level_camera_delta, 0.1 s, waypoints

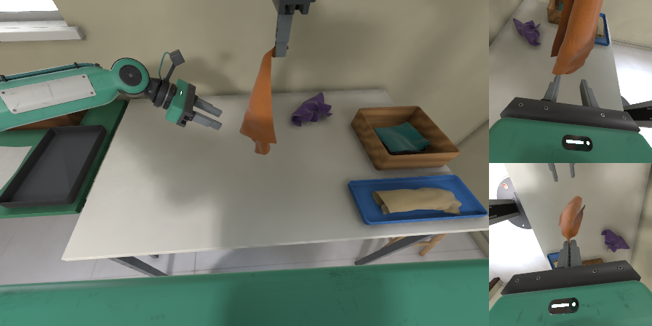R 71 187 423, 0 100 0, -6 0 100, 2. L -74 363 420, 82 58 5, 6 0 -100, 40. Head -3 53. Camera 572, 0 80 60, 100 0 0

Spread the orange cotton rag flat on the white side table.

R500500500500500500499 L500500500499499501500
